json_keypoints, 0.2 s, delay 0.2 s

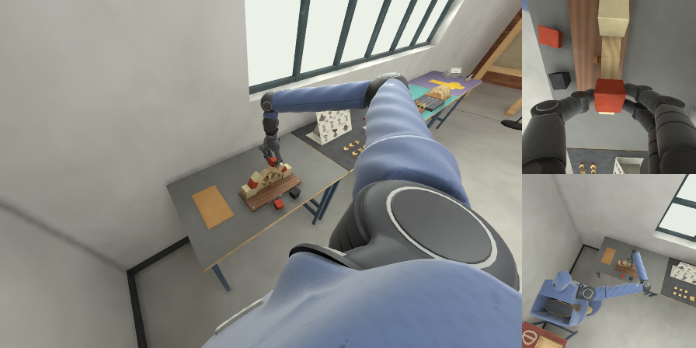R 674 -624 183, -1 -12 -99, 100 -8 0, 41, tips 0 -32 176, 15 32 178, -15 32 178. Base. Head -40 45. Camera 119 -63 875, 53 -45 -72, -64 -76 0
{"arm": {"points": [675.0, -609.4, 302.2, 643.7, -621.2, 183.0, 704.3, -626.1, 183.0], "thumb": [0.0, -31.6, 175.9], "index": [15.2, 31.6, 177.9], "middle": [-15.2, 31.7, 177.6]}, "base": [0.0, 0.0, 0.000], "head": [-0.700, 0.791]}

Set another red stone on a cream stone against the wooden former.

{"arm": {"points": [674.0, -608.8, 301.1, 650.5, -621.2, 181.8, 696.3, -624.8, 182.0], "thumb": [0.0, -18.0, 172.2], "index": [15.2, 21.4, 175.4], "middle": [-15.2, 21.5, 175.2]}}
